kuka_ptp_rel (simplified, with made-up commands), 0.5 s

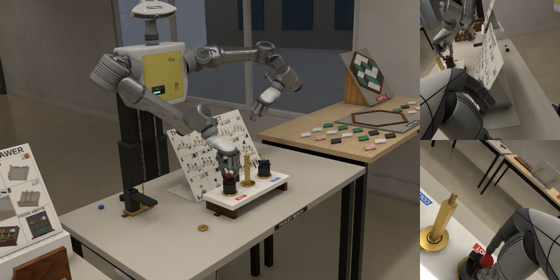R joints 86 53 -114 111 32 -45 99, 664 -138 140, -1 0 -100, 98 21 -1, 15, tips 15 29 134, 16 73 136, 7 47 80, -11 43 71. L joints 35 86 -53 107 -49 65 125, 405 305 220, -41 -12 -91, -28 96 0, 54, tips 13 -16 134, 25 -86 135, 7 -86 135, -11 -44 71. Torso joints 807. Base. Camera 1692 -1121 717, -72 63 -30, 67 74 -6

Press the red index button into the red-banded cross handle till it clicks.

R: PTP_REL {A1 0.04, A2 -0.01, A3 0.01, A4 -0.14, A5 0.13, A6 0.11, A7 -0.13}
R: GRIP(8.2)
R: SET_thumb({thumb_x 1.1, thumb_y 4.8, thumb_z 0.0})
R: SET_index({index_x 0.1, index_y -5.7, index_z -0.2})
L: GRIP(53.7)
